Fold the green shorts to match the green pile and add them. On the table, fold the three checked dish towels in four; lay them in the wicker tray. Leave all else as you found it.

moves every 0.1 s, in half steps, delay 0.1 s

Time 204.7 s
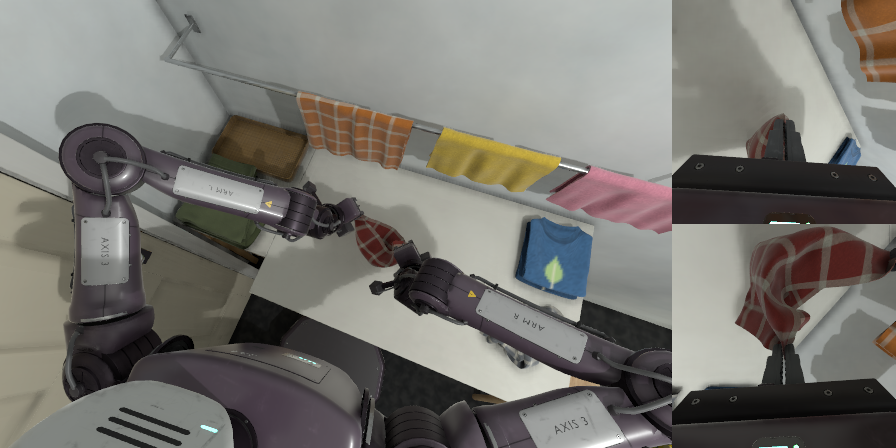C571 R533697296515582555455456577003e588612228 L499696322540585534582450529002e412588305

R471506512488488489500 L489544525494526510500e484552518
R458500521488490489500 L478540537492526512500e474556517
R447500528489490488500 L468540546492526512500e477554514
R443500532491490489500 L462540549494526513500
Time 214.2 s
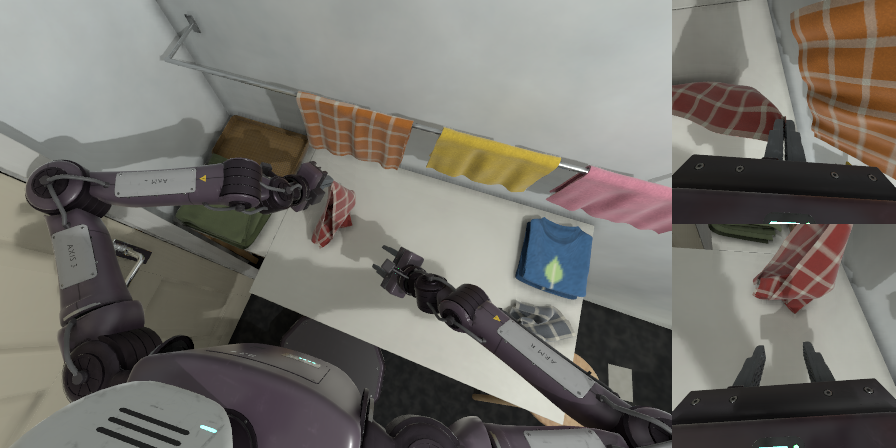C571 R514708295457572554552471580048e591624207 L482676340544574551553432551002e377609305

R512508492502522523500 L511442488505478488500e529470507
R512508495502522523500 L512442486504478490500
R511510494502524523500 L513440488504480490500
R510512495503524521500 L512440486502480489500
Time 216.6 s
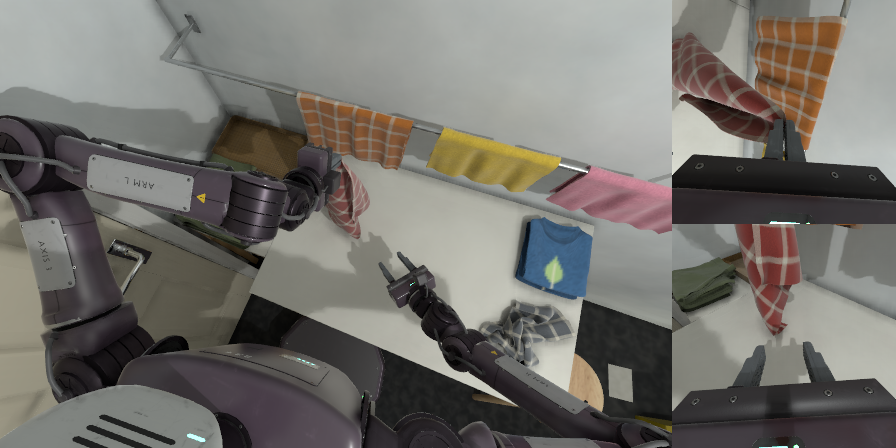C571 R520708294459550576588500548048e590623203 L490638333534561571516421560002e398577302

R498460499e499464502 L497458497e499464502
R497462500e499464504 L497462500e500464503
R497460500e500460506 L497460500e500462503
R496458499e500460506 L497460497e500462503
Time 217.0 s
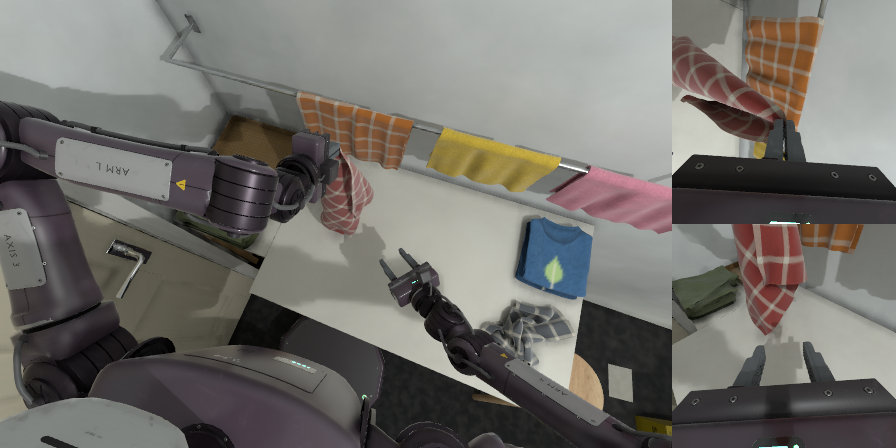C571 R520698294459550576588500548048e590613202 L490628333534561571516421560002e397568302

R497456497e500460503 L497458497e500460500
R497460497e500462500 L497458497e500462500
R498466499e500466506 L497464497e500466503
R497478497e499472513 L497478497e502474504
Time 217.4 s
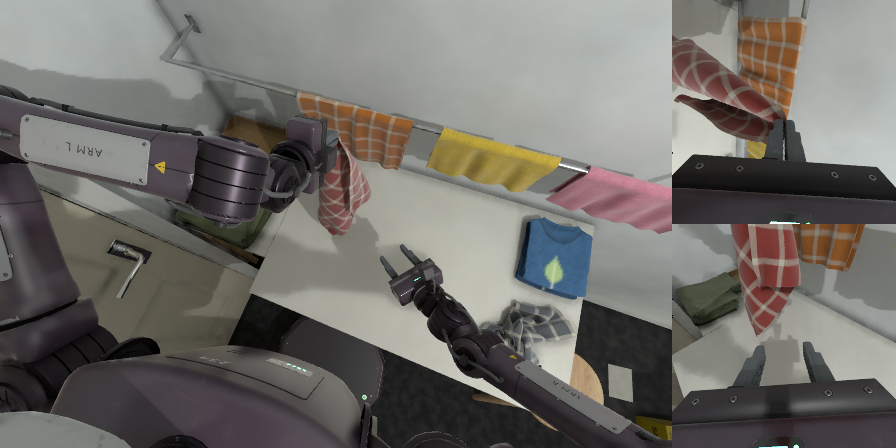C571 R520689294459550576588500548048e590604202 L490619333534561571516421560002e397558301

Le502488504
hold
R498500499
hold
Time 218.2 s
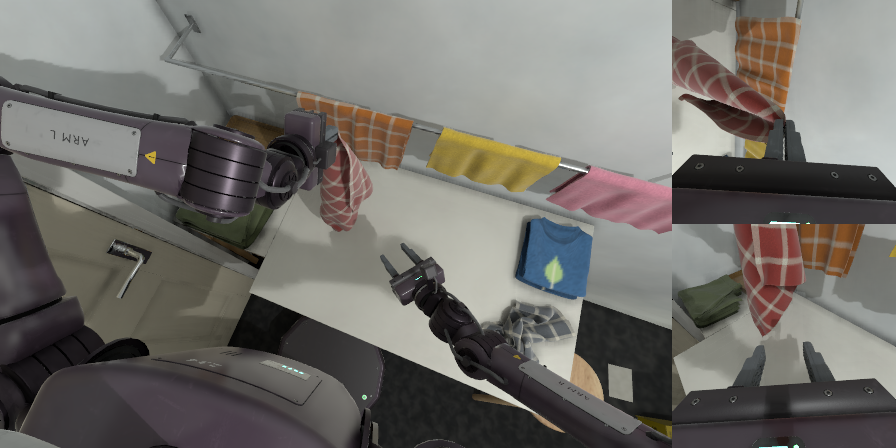C571 R520687294459550576588500548048e590601204 L490617333534561571516421560002e398555302

hold
hold
hold
hold
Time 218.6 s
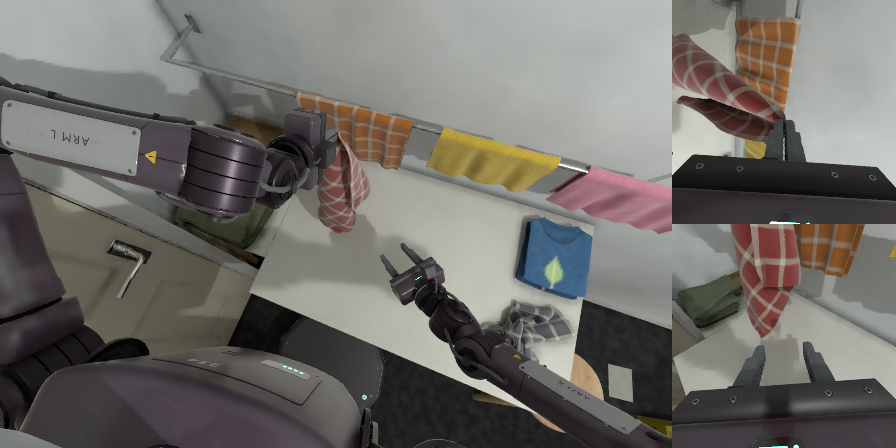C571 R520687294459550576588500548048e590601204 L490617333534561571516421560002e398555302

hold
hold
hold
hold
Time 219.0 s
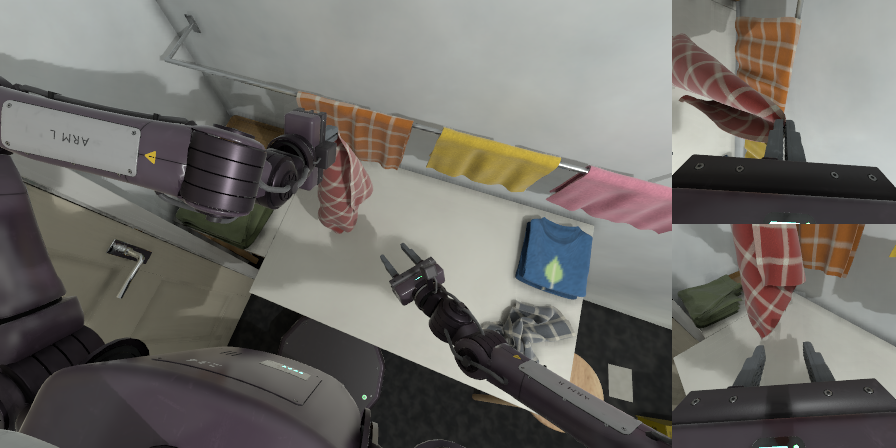C571 R520687294459550576588500548048e590601204 L490617333534561571516421560002e398555302

hold
hold
hold
hold
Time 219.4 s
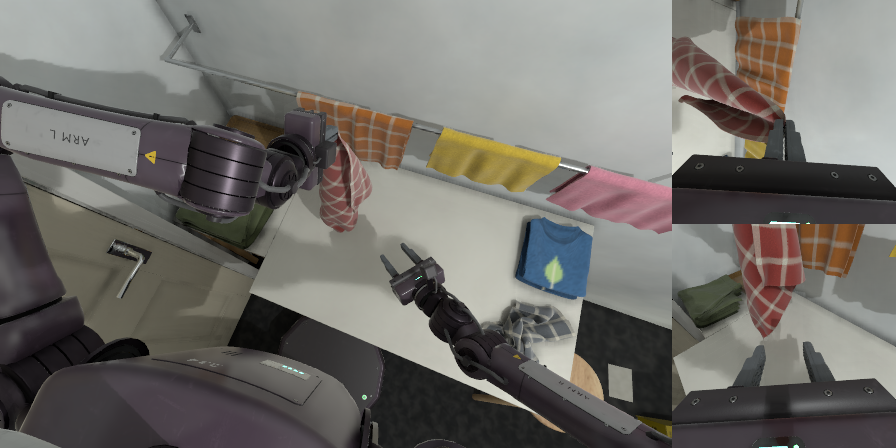C571 R520687294459550576588500548048e590601204 L490617333534561571516421560002e398555302

hold
hold
hold
hold
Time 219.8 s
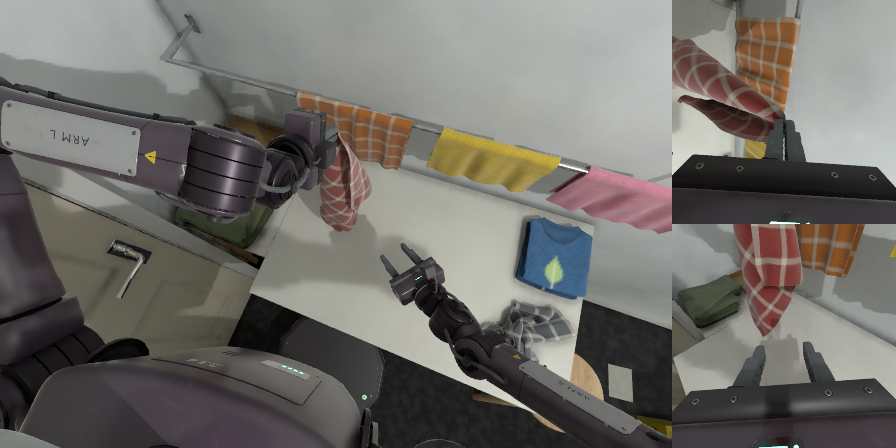C571 R520687294459550576588500548048e590601204 L490617333534561571516421560002e398555302

hold
hold
hold
hold
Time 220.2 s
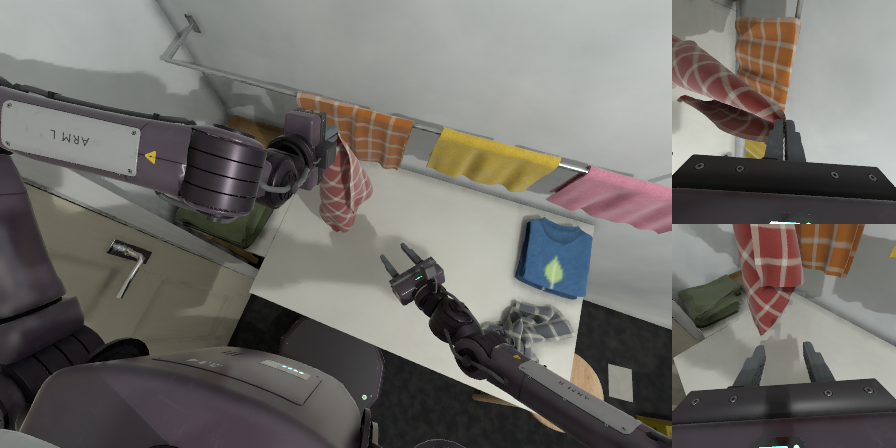C571 R520687294459550576588500548048e590601204 L490617333534561571516421560002e398555302

hold
hold
hold
hold
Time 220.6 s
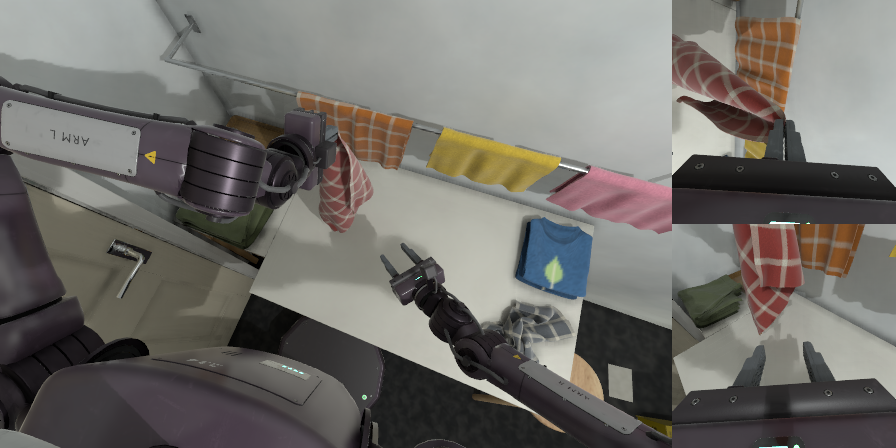C571 R520687294459550576588500548048e590601204 L490617333534561571516421560002e398555302

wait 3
R493488502503506500500
R488478508506514500500
R480472514507518501500
R476470519511522502500
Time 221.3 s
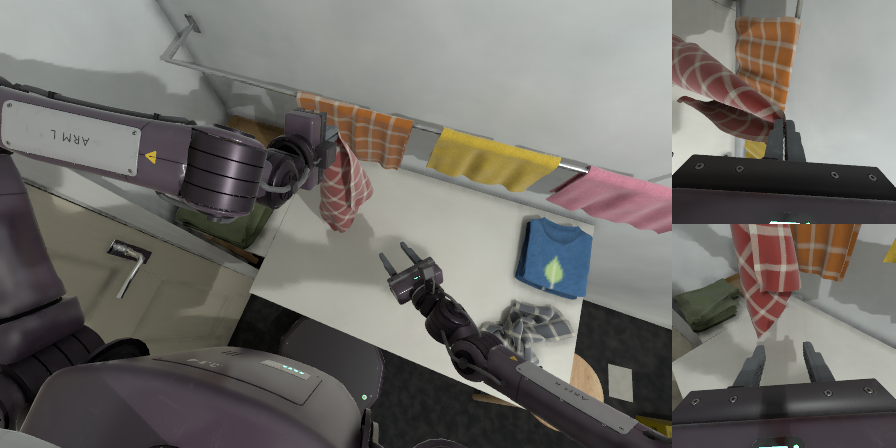C571 R519685295462548579590499543048e590602205 L490617333534561571516421560002e398555302

R472472520511524502500
R469476523511526502500
R469480526511526502500
R466484526511526502497
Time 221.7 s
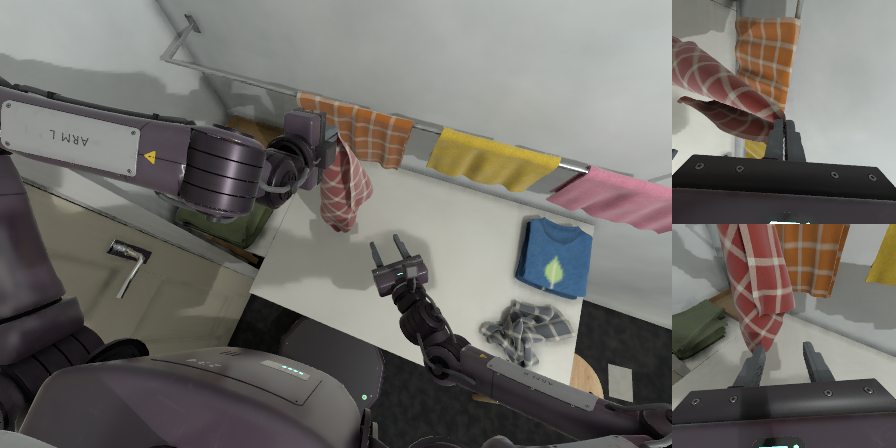C571 R513679300477541588596498526048e588610214 L490617333534561571516421560002e398555302

R464488527511524502497
R461490527511524502500
R457494531510526501500e427594548
R455500533510524501500e418598527
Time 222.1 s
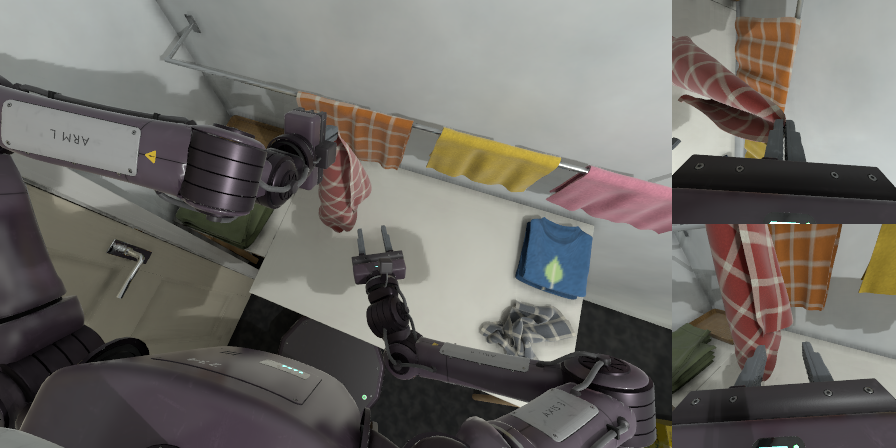C571 R506676306493533594600499508045e579627227 L490617333534561571516421560002e398555302

R464502527510520501500e428580506
R474502517507514501500e444556497
R486500507503508500500e471528496
hold
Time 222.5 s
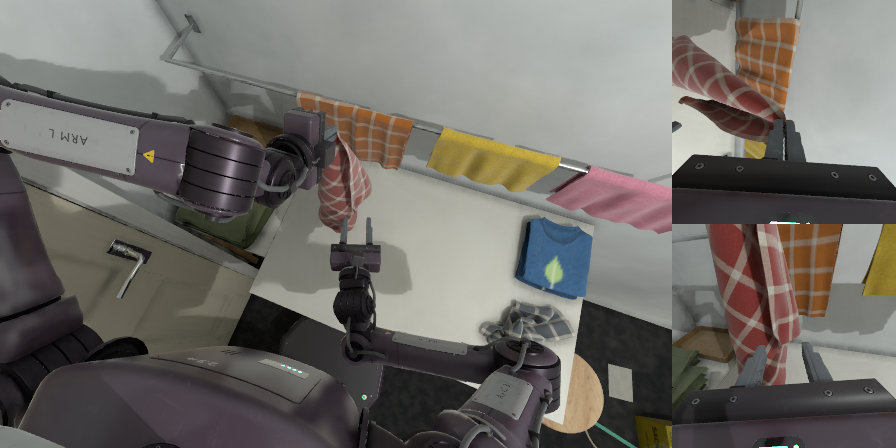C571 R498677313507528596600500493045e563644230 L490616334534561571516421560002e398555302

hold
hold
hold
hold
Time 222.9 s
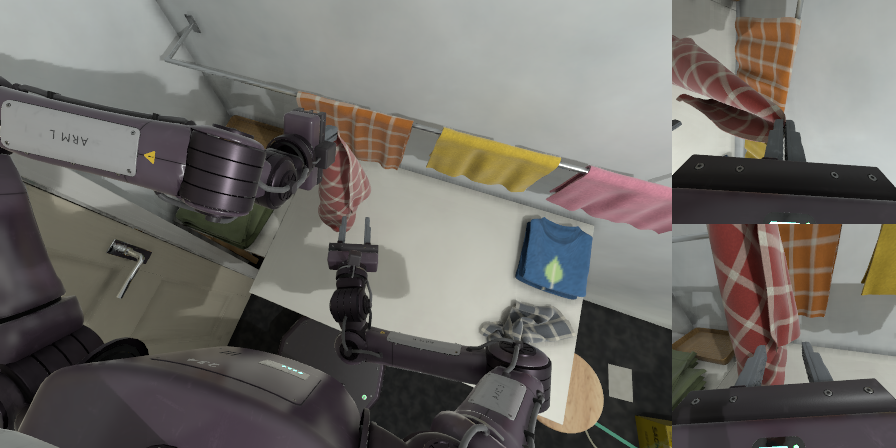C571 R498677313508527596600500492045e562645229 L490617333534561571516421560002e398555302

hold
hold
hold
hold
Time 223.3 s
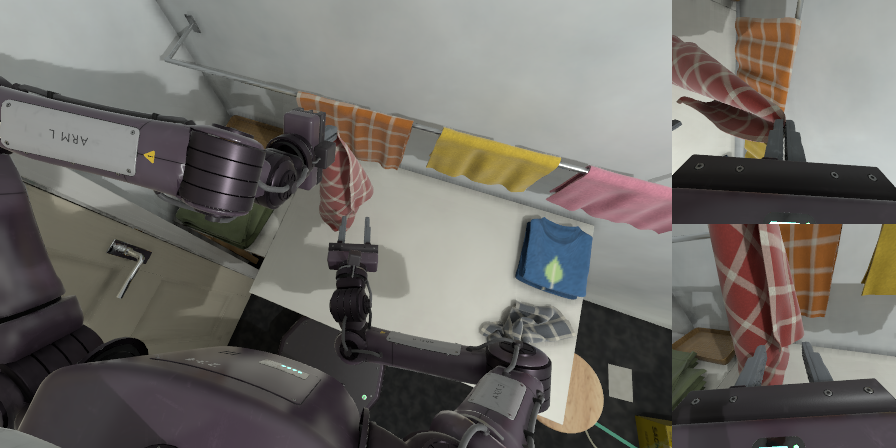C571 R498677313508527596600500492045e562645229 L490617333534561571516421560002e398555302

hold
hold
hold
hold
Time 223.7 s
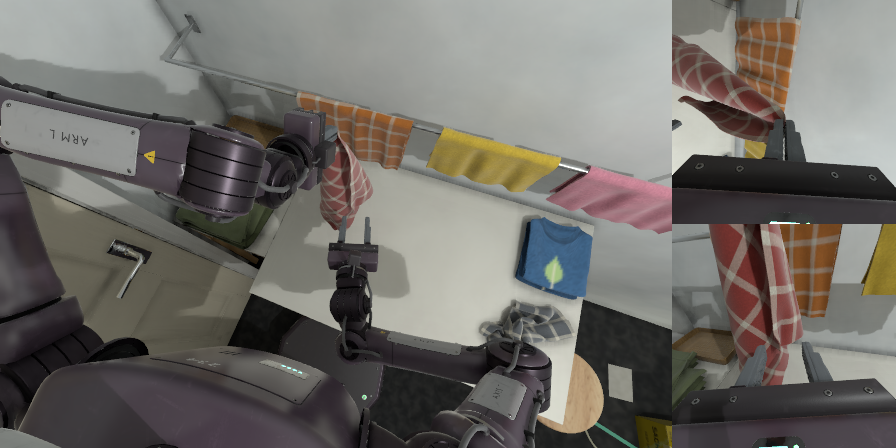C571 R498677313508527596600500492045e562645229 L490617333534561571516421560002e398555302

hold
hold
R500504521500500500497e500502500
R503510542e497504497
R502514544
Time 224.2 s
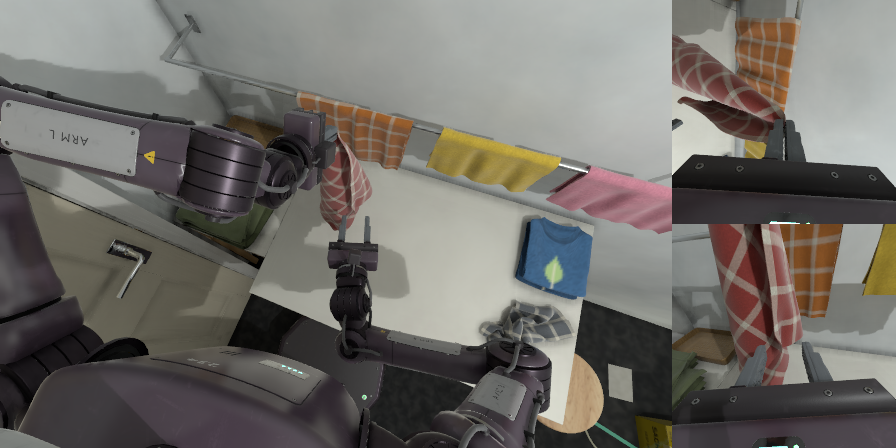C571 R498677313508527596600500492045e562646229 L490617333534561571516421560002e398555302

R501512538
R501506530
R500504518
R499500507
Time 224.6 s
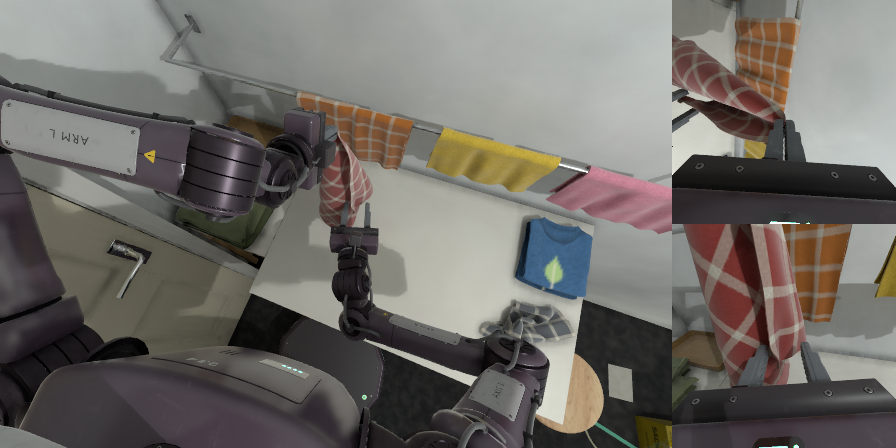C571 R499680324508527596600500491042e561646231 L490617334534561571516421560002e398555302

R500498500500500500497
hold
R498498499500500500488
hold
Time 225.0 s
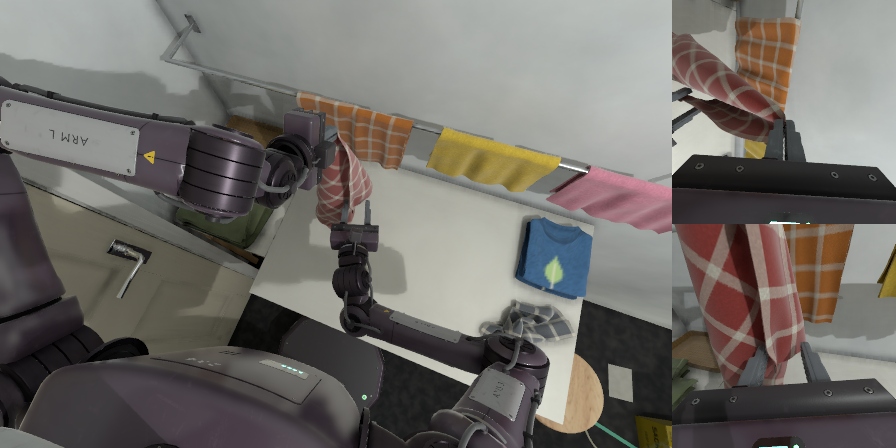C571 R499680325508528596600500491042e561645231 L490617333534561571516421560002e398555302

hold
hold
R497500497500500500487
hold
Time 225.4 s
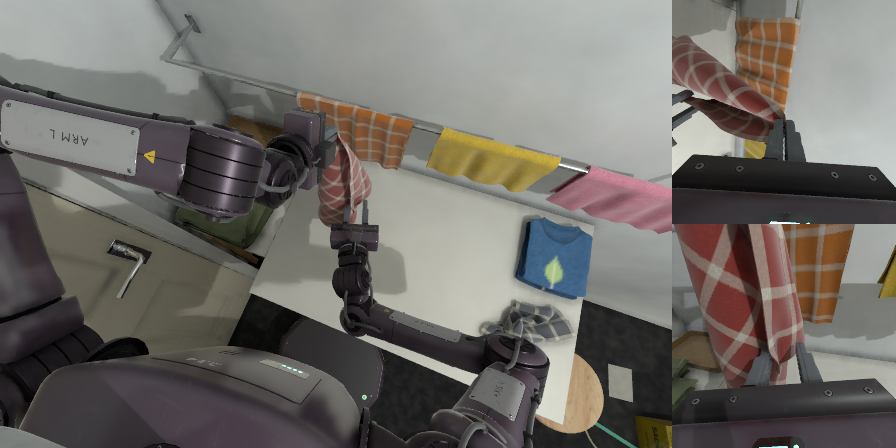C571 R499680326508528596600500491030e561645231 L490617334534561571516421560002e398555302

hold
R500498497
R500498497500500500491
hold
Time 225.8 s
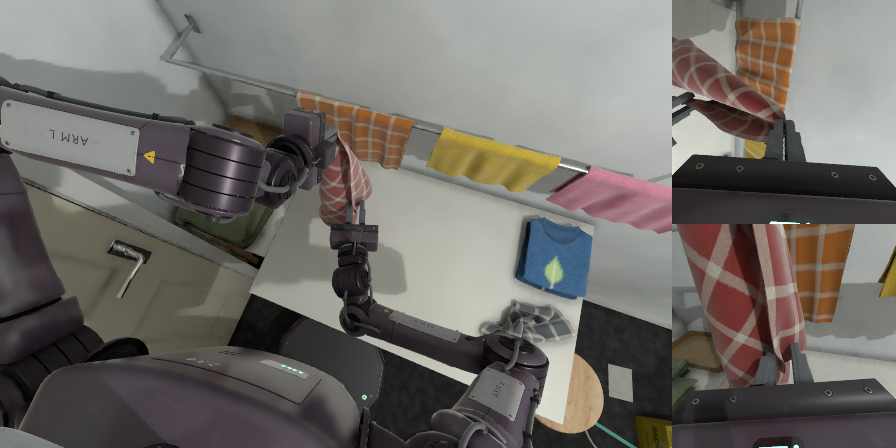C571 R499680325508528596600500491017e561646231 L490617333534561571516421560002e398555302

R498498499501500498495
hold
hold
hold
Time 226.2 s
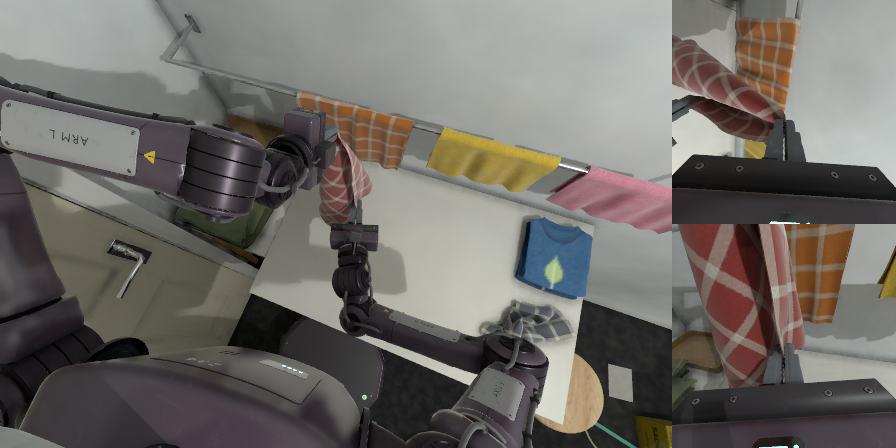C571 R499680326508527596600499491002e561646231 L490617333534561571516421560002e398555302

hold
hold
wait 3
R508490499498494496500 L494498498e497496497
R517482502496490489500 L489500498498498499500e492490493
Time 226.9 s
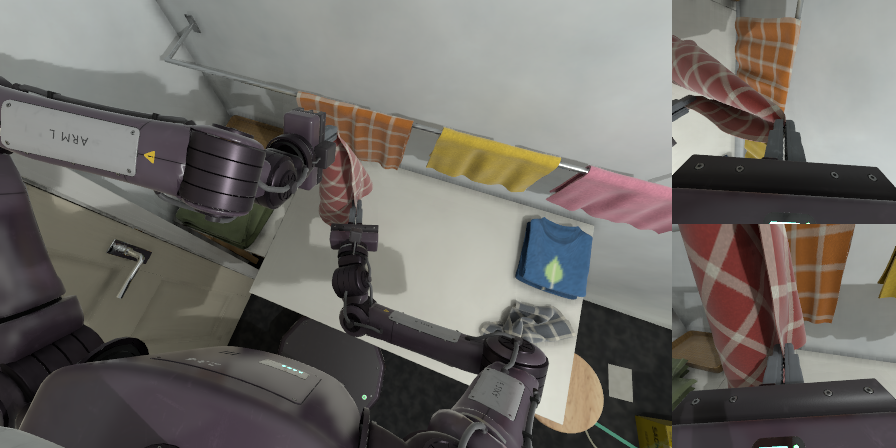C571 R499680326508527596600499491002e561646231 L490617333534561571516421560002e398555302

R526476504495486482500 L484500500497496500500e494488492
R530472505496482478500 L482498503499494502500e494488492
R530470505494482476500 L482498503499494502500e494488492
R529470504491482476500 L480498501497496500500e489488491
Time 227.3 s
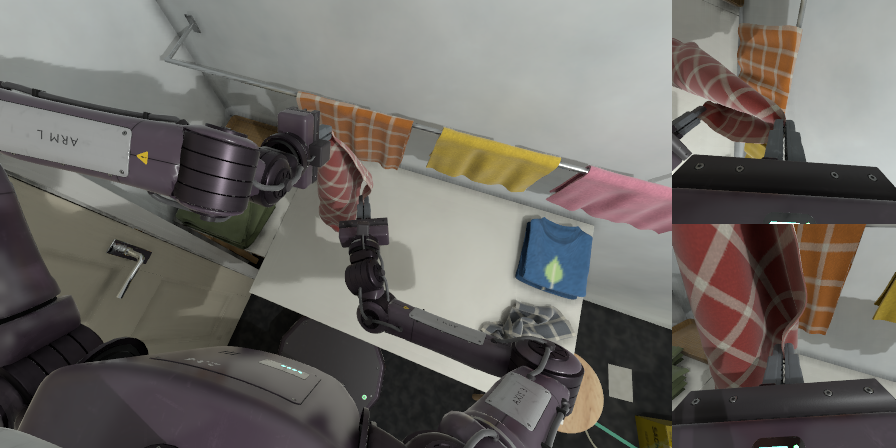C571 R504676327502530595599487502002e570637230 L487617334532562572514422561002e397552300

R527468505493482478500 L477500502497496500500e488488489
R526470504494480476500 L477500502497494500500e492488491
R523472504493480475500 L477500502497494500500e491494495
R522472506494482476500 L480498501499496502500e489500498
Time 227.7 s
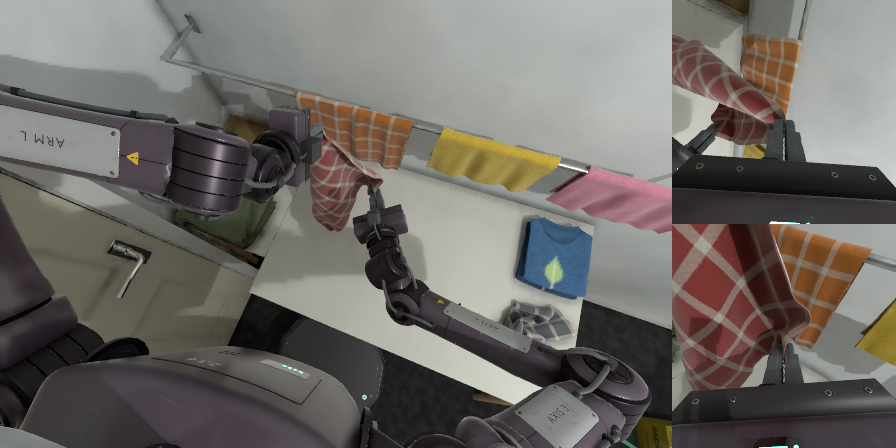C571 R511669328495535593594470517002e580625226 L483617335529564571512424563002e394549298

R519472506493482478500 L479502503499496502500e491498495
R519472506491482476500 L476502503497494500500e491492492
R516472506493480475500 L477500502497494500500e491490492
R513472506494480476500 L479500500497496500500e492490491
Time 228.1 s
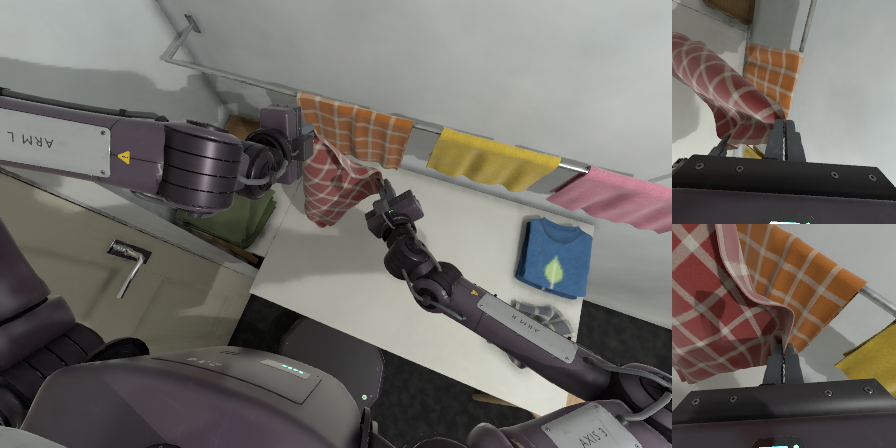C571 R516663330489542590584455531002e586614222 L478617336526565571511425565002e392547296

R509474508493482478500 L477500502497496500500
R506474508493482475500 L476500503499494502500
R505474510493482475500 L475504502497494503500
R505474510493482478500 L477506502496494502500
